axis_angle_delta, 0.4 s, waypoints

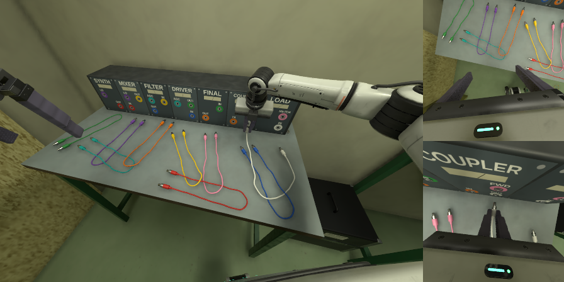R 617 -240 52, 27 -11 -96, -36 -93 0, 13. L 432 330 260, 29 0 -96, 0 -100 0, 128. Base. Head -8 45. Camera 151 -11 470, 70 -9 -71, -13 -99 0

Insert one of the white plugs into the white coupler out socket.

right position: 0.9 -0.3 -0.1; rotation: 0.98 -0.19 -0.01 0.5; gripper: 0.0
left position: 0.0 0.0 0.0
